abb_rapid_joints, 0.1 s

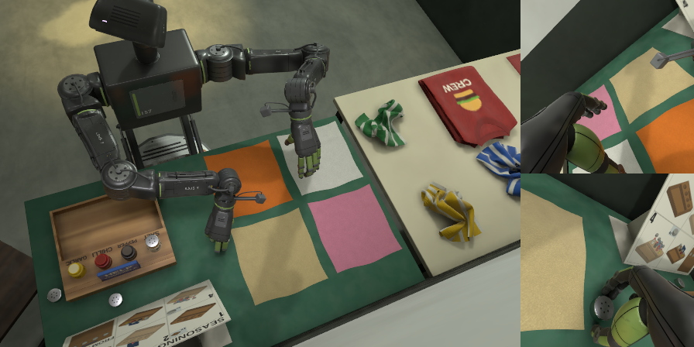R joints 91 -5 -97 72 58 -96 109, 538 66 18, 0 -1 -100, 85 -53 0, 48, tips 15 15 124, 23 79 125, 6 78 126, -10 40 66, -22 39 60. L joints 102 75 -70 118 83 -89 41, 430 330 205, 0 0 -100, -100 0 0, 96, tips 15 12 123, 21 -106 124, 4 -106 125, -13 -107 122, -28 -104 102. Torso joints 283. Base. Camera 862 -83 1216, -37 26 -89, 37 92 11
T_ROB_R: MoveAbsJ [91.2,-5.1,-97.0,72.1,58.2,-96.2,109.0], vmax, fine, tool0;
T_ROB_R: g_MoveTo 48.3;
T_ROB_R: Set_thumb [15.2,15.3,124.0];
T_ROB_R: Set_index [23.5,78.8,125.3];
T_ROB_R: Set_middle [6.3,78.4,125.5];
T_ROB_R: Set_ring [-10.2,39.8,66.0];
T_ROB_R: Set_little [-21.7,38.7,60.0];
T_ROB_L: MoveAbsJ [101.8,75.4,-69.7,118.0,82.5,-89.3,41.5], vmax, fine, tool0;
T_ROB_L: g_MoveTo 96.0;
T_ROB_L: Set_thumb [15.1,12.0,123.1];
T_ROB_L: Set_index [21.1,-105.7,124.2];
T_ROB_L: Set_middle [4.0,-106.2,125.3];
T_ROB_L: Set_ring [-12.5,-106.9,121.6];
T_ROB_L: Set_little [-28.1,-104.4,102.2];
Set_torso [282.5];
Set_base [0.0,0.0,0.0];

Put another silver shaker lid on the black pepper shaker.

T_ROB_R: MoveAbsJ [91.0,-5.1,-97.1,72.0,58.0,-96.1,109.1], vmax, fine, tool0;
T_ROB_R: g_MoveTo 48.5;
T_ROB_R: Set_thumb [15.0,14.9,124.0];
T_ROB_R: Set_middle [6.3,78.2,125.5];
T_ROB_R: Set_ring [-10.3,39.8,65.9];
T_ROB_R: Set_little [-21.5,38.7,60.1];
